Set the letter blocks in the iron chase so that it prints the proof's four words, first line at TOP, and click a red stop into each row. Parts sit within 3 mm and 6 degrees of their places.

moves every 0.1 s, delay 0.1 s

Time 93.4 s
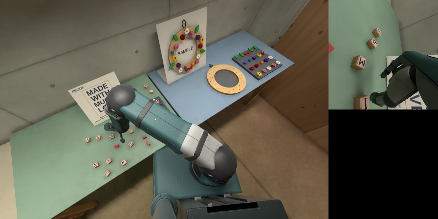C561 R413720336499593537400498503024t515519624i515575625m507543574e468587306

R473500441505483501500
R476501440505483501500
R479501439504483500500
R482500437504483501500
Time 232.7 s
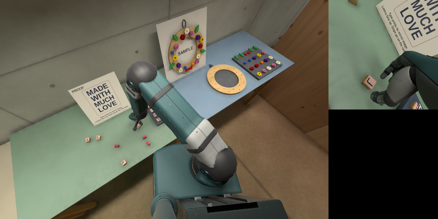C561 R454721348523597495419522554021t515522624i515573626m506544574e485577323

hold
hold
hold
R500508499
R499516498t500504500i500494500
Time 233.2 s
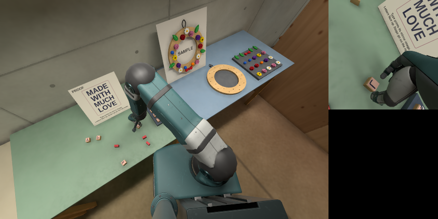C561 R454722347523597495419522554021t515522624i515573626m506544574e483579322

R499517498
R499513499t500504500i500494500
R500507499t500504500i500494500
R500503500500500500500i500494500
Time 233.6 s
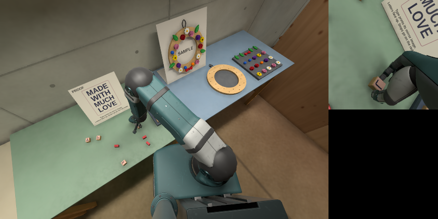C561 R453729346523597494419523554015t515526624i515567626m506544574e481585323

Rt500504500i500494500
Rt501502500i501496499
Rt501508498i501492497m500500498
Rt501513496i502488495m500500497
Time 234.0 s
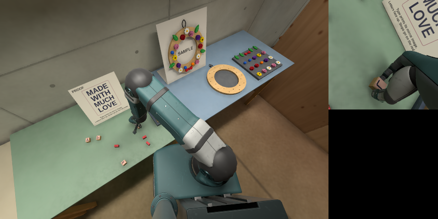C561 R453729346523597494419523554012t515527625i515564626m506544574e481586323

R500499500i502488496
R501492500t501513496i502487496m500500497
R503484500500498499500t501513497m500500497
R514478502501492495500m500500497
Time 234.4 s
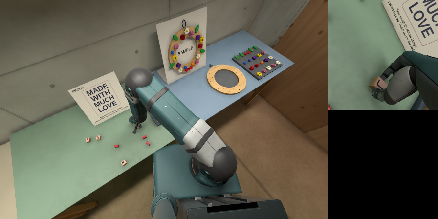C561 R453728346523597494419523554010t515528624i515563625m506544571e481585323

R527476503502485490500m500500497
R541484503502476486500
R552495501501468482500m500500497
R557500498499464482500
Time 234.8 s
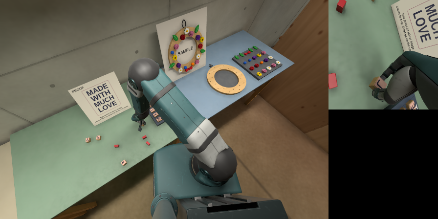C561 R464720347536593504412532536010t515529624i515563625m507544567e487575324

R558501495498463483500m500500497
R558501491496462485500
R555502489494463487500
R548508488493467489500m500501498
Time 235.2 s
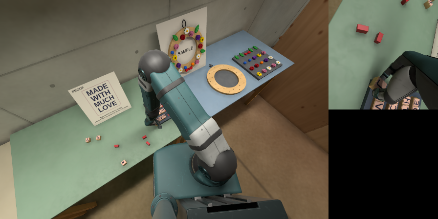C561 R486719346549584524415552493010t515529624i515563625m507544565e494573328

R539515488493473492500
R524518492495484496500
R511518496498493498500
R503513498
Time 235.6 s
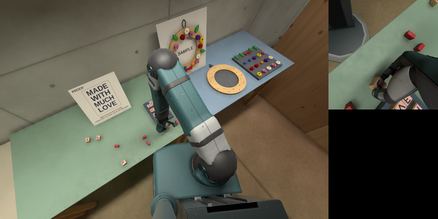C561 R505725342546580539436560452010t515529624i515563625m507545562e499577335

R501507499500499500500
R500503500
R500501500
hold
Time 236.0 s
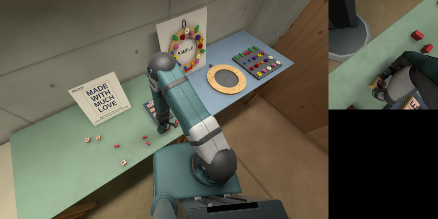C561 R506728341546580540438560450010t515529624i515563625m507545562e499581336

hold
R501499501t500506498i501493498
R502498501500501500500t499500500i500499500
R502498501t500498500i500502500
R502498501500501500500t500496500i500504500
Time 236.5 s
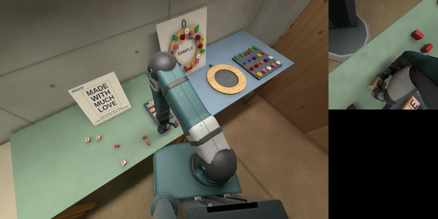C561 R507728342546580540437560451012t515528624i515563625m507545562e499581336

Rt501493500i500508500m500500502
Rm500498507
R500500500t500497500m500499508
Rm500499507
